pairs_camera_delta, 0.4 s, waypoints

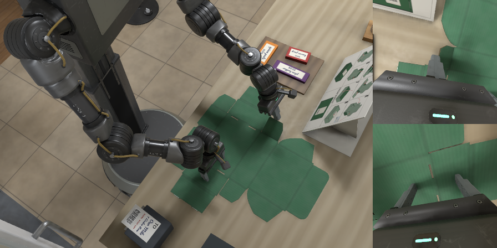R 103 161 1328, 20 54 82, -59 73 -34, 96. L 344 -29 1352, 39 62 69, -58 74 -34, 0. Base. Camera 1265, -8 -47 -88

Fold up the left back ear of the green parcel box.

R: position x=-1 y=+7 z=+12 rotation rx=+0.1 ry=-0.2 rz=+0.2 | L: position x=-41 y=+62 z=-20 rotation rx=-0.3 ry=-0.2 rz=+0.5 | base forward=+0 left=+0 turn_left=+0.0
